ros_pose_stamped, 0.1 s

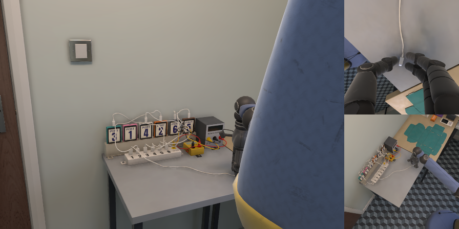R 602 -582 36, 0 1 -100, 51 -86 -1, 17, tips 0 -21 176, 15 19 178, -15 19 178. Base. Camera 47 349 602, 67 -67 -31, -70 -72 4
pose: {position: {x: 0.6015, y: -0.5822, z: 0.0359}, orientation: {x: -0.964, y: -0.264, z: 0.001, w: 0.006}}
gripper: {position: 0.0173}
thumb: {thumb_x: 0.0000, thumb_y: -0.0205, thumb_z: 0.1765}
index: {index_x: 0.0152, index_y: 0.0191, index_z: 0.1776}
middle: {middle_x: -0.0152, middle_y: 0.0195, middle_z: 0.1780}
base: {forward: 0.0000, left: 0.0000, turn_left: 0.000}

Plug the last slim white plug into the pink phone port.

pose: {position: {x: 0.6035, y: -0.5831, z: 0.0266}, orientation: {x: -0.972, y: -0.234, z: 0.001, w: 0.002}}
gripper: {position: 0.0178}
thumb: {thumb_x: 0.0000, thumb_y: -0.0209, thumb_z: 0.1766}
index: {index_x: 0.0152, index_y: 0.0195, index_z: 0.1778}
middle: {middle_x: -0.0152, middle_y: 0.0196, middle_z: 0.1776}
